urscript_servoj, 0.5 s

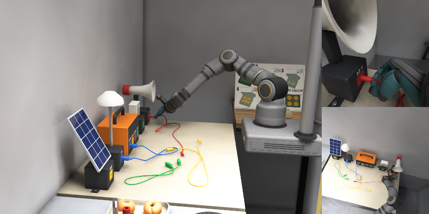R joints 45 62 44 94 55 -58 -1, 615 -196 35, 70 -5 -72, -8 -100 0, 0, tips 13 30 91, 16 44 93, 5 38 53. Torso joints 528. Base. Camera 323 1693 579, 13 -96 -25, -99 -14 1
servoj([0.7842, 1.0787, 0.7757, 1.6440, 0.9564, -1.0070, -0.0123])
rq_move(255)
set_thumb([0.013, 0.030, 0.091])
set_index([0.016, 0.044, 0.093])
set_middle([0.005, 0.038, 0.053])
set_torso([0.528])
set_base([0.000, 0.000, 0.0000])

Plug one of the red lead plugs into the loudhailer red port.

servoj([0.7907, 1.0705, 0.7750, 1.6645, 0.9519, -1.0096, -0.0004])
set_thumb([0.018, 0.054, 0.073])
set_index([0.022, 0.023, 0.073])
